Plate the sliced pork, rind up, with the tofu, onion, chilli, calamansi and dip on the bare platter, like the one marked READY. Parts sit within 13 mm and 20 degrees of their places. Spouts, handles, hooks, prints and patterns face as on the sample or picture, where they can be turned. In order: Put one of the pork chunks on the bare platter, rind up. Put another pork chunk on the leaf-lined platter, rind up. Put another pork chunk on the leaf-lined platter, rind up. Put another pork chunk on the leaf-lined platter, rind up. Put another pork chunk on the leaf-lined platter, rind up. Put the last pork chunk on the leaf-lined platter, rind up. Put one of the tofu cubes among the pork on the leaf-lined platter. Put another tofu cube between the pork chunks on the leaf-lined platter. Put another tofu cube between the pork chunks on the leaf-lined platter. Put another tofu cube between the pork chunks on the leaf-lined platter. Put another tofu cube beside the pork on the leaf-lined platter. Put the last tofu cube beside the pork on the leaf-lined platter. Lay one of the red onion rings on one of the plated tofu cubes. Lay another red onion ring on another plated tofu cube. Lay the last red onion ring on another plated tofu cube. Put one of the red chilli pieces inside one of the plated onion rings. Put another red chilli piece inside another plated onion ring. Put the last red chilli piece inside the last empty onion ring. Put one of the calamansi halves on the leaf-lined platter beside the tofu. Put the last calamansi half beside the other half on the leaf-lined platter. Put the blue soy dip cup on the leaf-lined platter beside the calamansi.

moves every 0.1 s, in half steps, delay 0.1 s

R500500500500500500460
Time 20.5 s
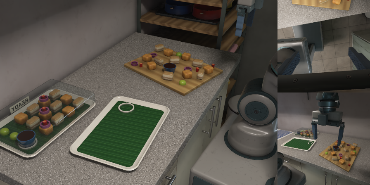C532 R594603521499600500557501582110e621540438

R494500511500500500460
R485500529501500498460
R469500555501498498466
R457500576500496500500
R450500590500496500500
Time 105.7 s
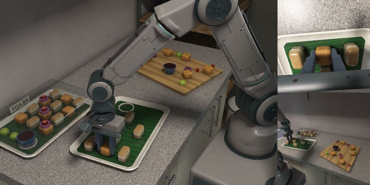C532 R474666431501600500408500540032e541550431

hold
hold
hold
hold
hold
R500480500
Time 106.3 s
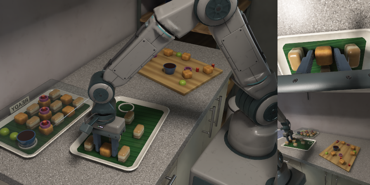C532 R474667431500600500408500540046e541550431

R502462505e522488499
R517448528500502500500
R536448552500506500503
R550458574500510500500
R557474587499514497500
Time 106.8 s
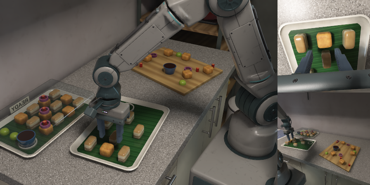C532 R479656437499600500409499542049e548545434

R560488592499518497500
R562494593500522500500
R562496591502522501500
R560498590500522500500
R560500592501522498500
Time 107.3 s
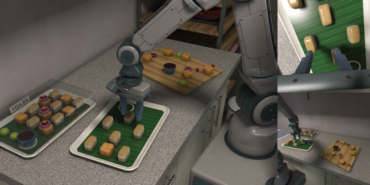C532 R494654461500600500418500557049e560540443

R562500593501522498500
R562498593501520498500
R560498592500520500500
R560500590500522500500
R560500590502522501500
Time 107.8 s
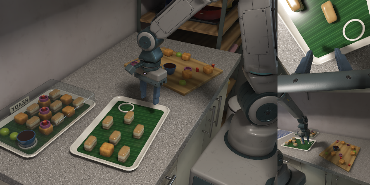C532 R510653485500600499430500572049e567538450

R560500592503522499500e501500515
R560500592501520498500e493502514
R560500590501520498500
R562500591500522500500
R562500593500522500500
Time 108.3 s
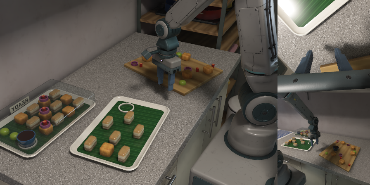C532 R526653508500600500445500584049e567538455

R560502592500522500500
R560502592501522498500
R560502590501520498500
R559502590502518501500
R556502585502514501500e474520548
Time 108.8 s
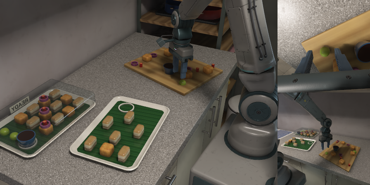C532 R541654532500600499462501592049e562541464

R545504568500508500500
R530506547501504498500
R517504523
R506502507
hold
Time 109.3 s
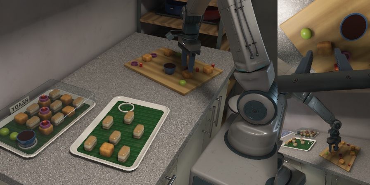C532 R550655545500600500467500594049e558545474

hold
R501512503500498500500
R502524505500498500497
R500538504500498500500
R499540502500498500497
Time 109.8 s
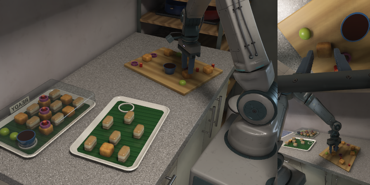C532 R550658546500600500466500594046e557546476

R501532498
R500520500500500500497
hold
hold
hold
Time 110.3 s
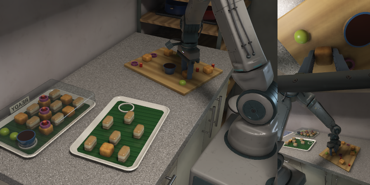C532 R550664546501600500466500594040e554548479

R500500500500500500497
R500500500500500500496
R500500500500500500497
hold
hold
R500500500500500500497
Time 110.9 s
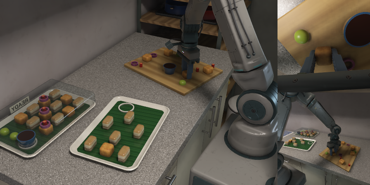C532 R550664546500600500466500594035e554548479

R500500500500500500496
R500500500500500500508
R500500500500500500508
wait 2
R500478500
R498456495
R486440474502496501500
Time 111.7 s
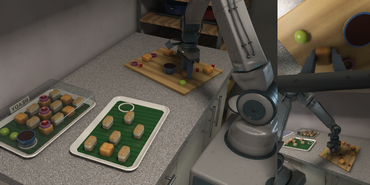C532 R550663546501600500466500594032e555548479

R473440447500490500500
R457458420500484500500
R450484405500480500500
R446500397500476500500
R445502394497474501500
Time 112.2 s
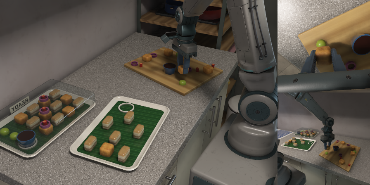C532 R542652531500600501456499590032e565540464

R445500394497476501500
R445500394498476499500
R444500396500476500500
R444500396499476502500
R446500397499476502500
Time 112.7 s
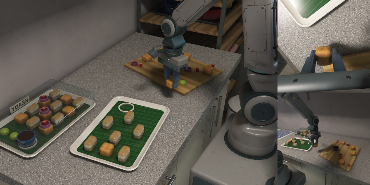C532 R528652504501600501438500578032e574536454

R446498397498476499500
R445500394498476499500
R445500394500474500500
R447502395499474502500
R446502397499476502500
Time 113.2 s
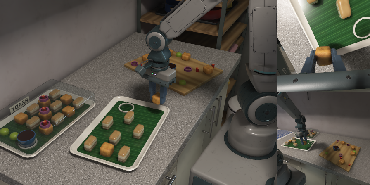C532 R514652477501600501422500563032e575536450

R444502396498476499500e470506472
R444504396498476499500
R446506397499478502500
R450510405499482502500
R460514423
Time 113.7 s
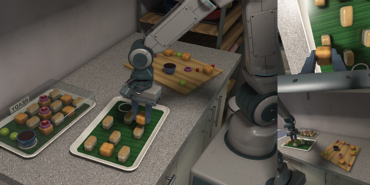C532 R500653450500600500411500545032e567538443

R470516448498496499500
R486510475
hold
hold
hold
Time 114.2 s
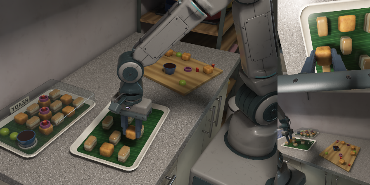C532 R494656438500600500408501540032e560540439

R500500500
hold
R498506499
R496518499
R494532498
R498546499
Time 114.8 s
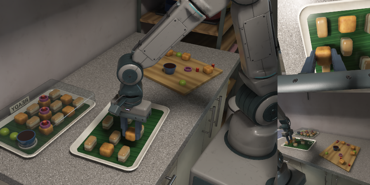C532 R493658438500600500408501540032e559540439

R500544500
R499532502
R500518500
R500510500
R500504500502498501514
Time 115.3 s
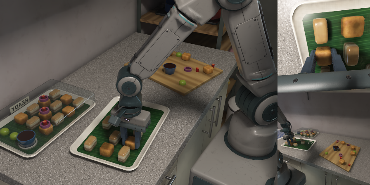C532 R493667438500600500408501540032e552543437

hold
R500500500500500500500
hold
hold
hold
R500478500
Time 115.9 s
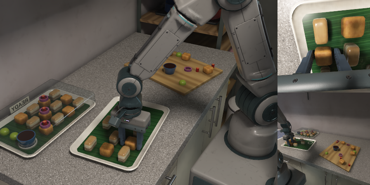C532 R493667438500600500408500540046e552543437

R502458507
R505446538
R509450574500502500503
R511464602500504500500
R513480614500506500500
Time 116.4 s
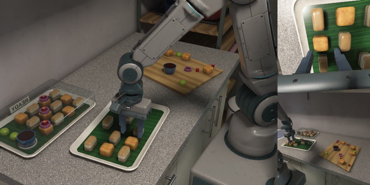C532 R494657445500600500408500540049e559540441

R512492617500506500500
R512496617500506500500e490502522
R512500617500506500500
R512500617501508498500
R513500620501508498500
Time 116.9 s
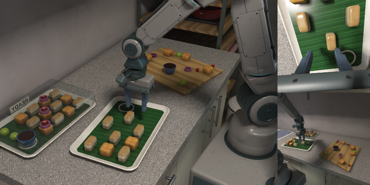C532 R497654475500600499411500545049e559540448

R513500620502508501500
R512500617502506501500
R512500617502506501500
R512500617500506500500
R514500618500508500500
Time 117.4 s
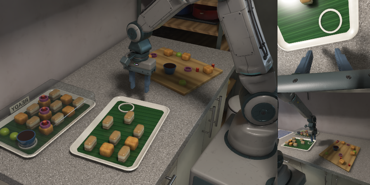C532 R500655505500600500414500550049e553543458

R511500619500508500500e465528549
R511500619502508501500
R512500617502506501500
R514498618500506500500
R512500617501506498500
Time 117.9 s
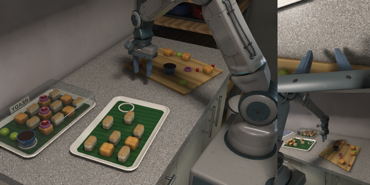C532 R503655536500600500417500556049e544551472

R512502617501508498500
R512502617502508501500e478552571
R511500619502508501500
R510502617
R510504610500504500500
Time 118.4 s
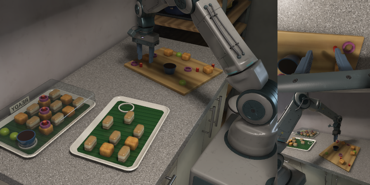C532 R507655567500600500421500561049e539563491

R511506587
R507508562
R502504530
R500502511
hold
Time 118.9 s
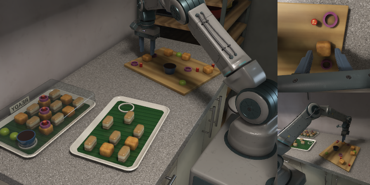C532 R509656587500600499422501562049e539577507

hold
R499510497502506501500
R500522494502510501497
R500532494
R501534498500502500497
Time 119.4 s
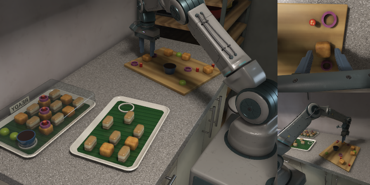C532 R509658586500600500424500565046e539576506

R500528500
R500518500500500500497
R500508500
hold
hold
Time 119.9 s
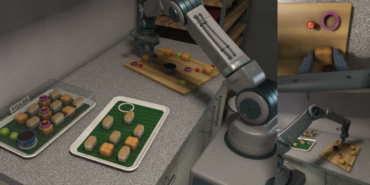C532 R509664586500600500425500566040e538578507

R500498500500500500497
hold
R500500500500500500497
hold
hold
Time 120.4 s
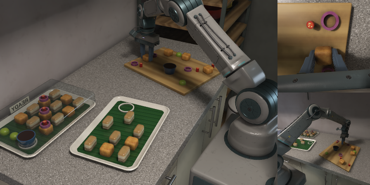C532 R509664586500600500425500566036e538578507

R500500500500500500497
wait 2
R500482496
R497464486
R486452457500500500497e494462457
R476458425500498500496
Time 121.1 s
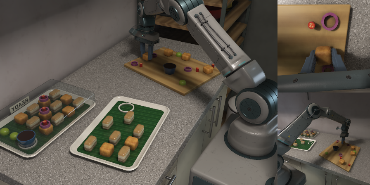C532 R508661585500600500425500566033e538576506

R468470403500494500508
R470482395498494499500
R469492395498492499508
R467496394500492500500
R467498392500492500500e500462430
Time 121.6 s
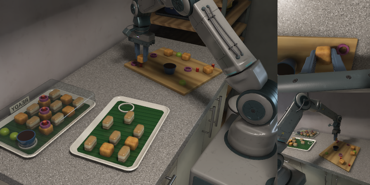C532 R501654562500600500422500563032e538562488

R467500392500492500500
R467500394498492499500
R467500394498492499500
R469500395500492500500
R467500392500492500500
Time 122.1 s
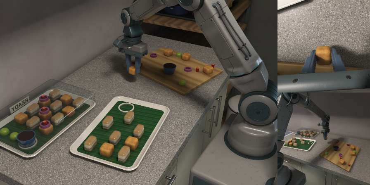C532 R492654534500600500418500557032e539554472

R467498392500492500500e507482445
R467500394498492499500e505484446
R467500394500492500500
R467500394500492500500
R469500395500492500500
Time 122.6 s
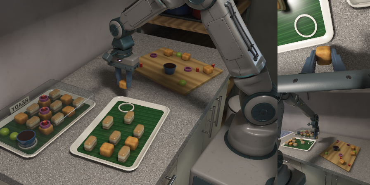C532 R484654506500600500414500551032e541549458

R467500394498492499500
R467500394497492501500
R467500394499492502500
R469500395500494500500e497502456
R467502394500494500500
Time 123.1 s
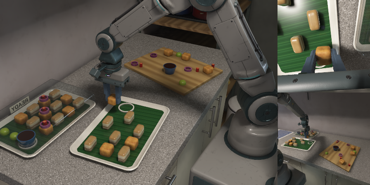C532 R475654479500600500410500544032e543547448

R466504396500494500500
R470504402500494500500
R476504421
R484506445
R491504473
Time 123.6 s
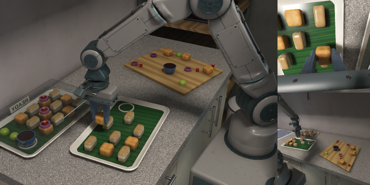C532 R468655453500600501408500540032e540549439

hold
hold
hold
hold
R501512498
R500526496
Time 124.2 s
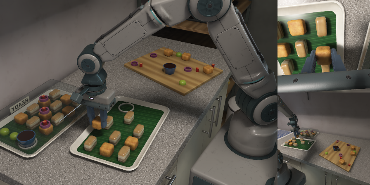C532 R466655450500600500408500540032e540550437

R500542496
R499548497
R500540500e481514493
R501526503e488510493
R502512501
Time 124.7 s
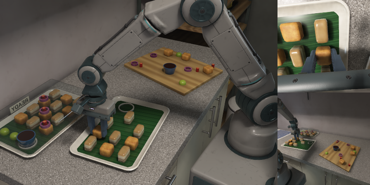C532 R466665449500600500408500540032e535553436

R500506500499498502515
hold
R500500500500500500500
hold
hold
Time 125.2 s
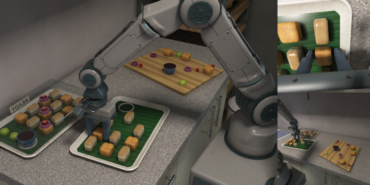C532 R466667449500600500408500540047e534553436

hold
R500480500
R501460503
R513450511
R529454526500502500500
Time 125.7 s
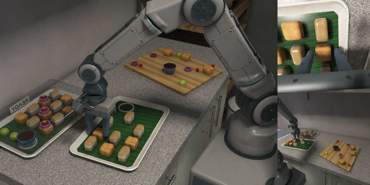C532 R466662450500600500408500540047e536552436

R550464548500504500500
R567474567500506500500
R578486578500510500500
R581494581500514500500
R583498582501516498500e545480523
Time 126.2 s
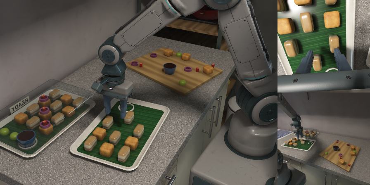C532 R482655464499600500411499545047e549544443

R585498582501516498500e541482522
R584500580500514500500e540484523
R583500582500514500500
R583500582501516498500
R581500581501516498500
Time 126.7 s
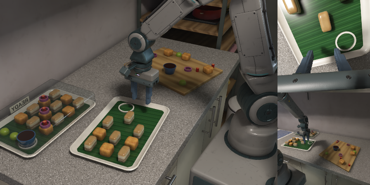C532 R503654485499600500418500557047e560539449

R582500579500514500500
R584500580500514500500
R584500580500514500500
R583500582501516498500
R583500582501516498500
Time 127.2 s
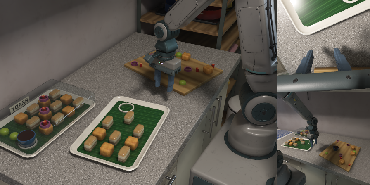C532 R524654506499600500426500567047e568538455

R583500582501514498500
R583500582500514500500
R581500581500516500500e485510529
R581500581501516498500
R582500579501514498500
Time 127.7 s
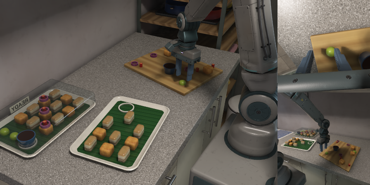C532 R546654527499600500436500577047e568539462

R583500582500514500500
R583502582500514500500
R580504578501512498500
R575504575501510498500
R563504561
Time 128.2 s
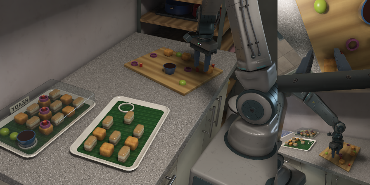C532 R567655548500600499445501584047e564543476

R544506542e494516538
R522504521502502501500e493510519
Re496504505
hold
hold
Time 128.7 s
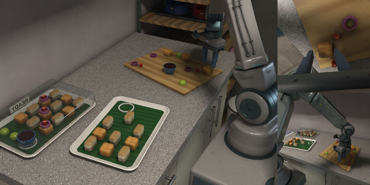C532 R575656555500600500447500585047e563547484

R500512504
R501524509500498500497
R501534509
R499536504500500500497
R498528499
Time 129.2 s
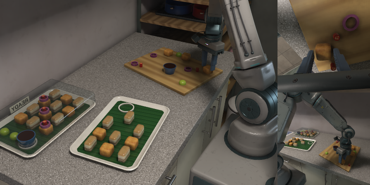C532 R575661557500600500447500585041e562549487

R501518498
hold
hold
hold
R500500500500500500497
R500500500500500500496
